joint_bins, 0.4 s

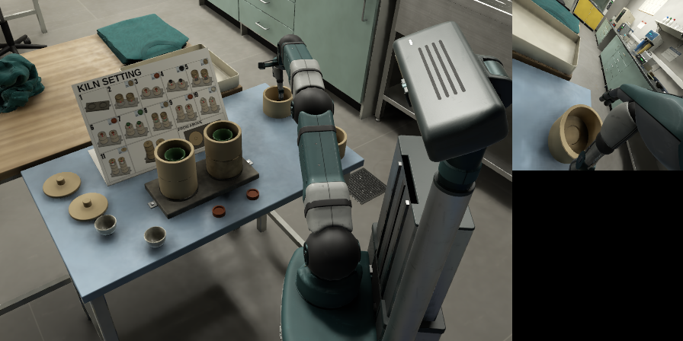R joints 80 58 43 40 0, 211 -769 103, 1 -3 -100, 17 -98 3, 96, tips 15 -19 119, 21 113 121, 4 113 121. Torso joints 475. Base. Camera 156 680 1006, 7 -75 -66, -100 -9 0

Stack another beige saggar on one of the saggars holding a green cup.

128 133 139 112 128 255 128 128 128 128 128 128 128 128 128 128 128 128 128
